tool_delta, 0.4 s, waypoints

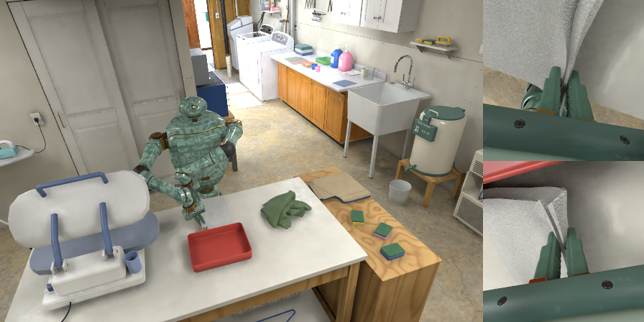R -304 1120 1265, 31 95 9, -92 32 -23, 9. L -349 1120 1458, 28 96 8, -93 29 -25, 9. Base. Camera 1162, -4 51 86, 100 8 0

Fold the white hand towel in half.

R500520509502500500499 L500519509502501501499 B500500500
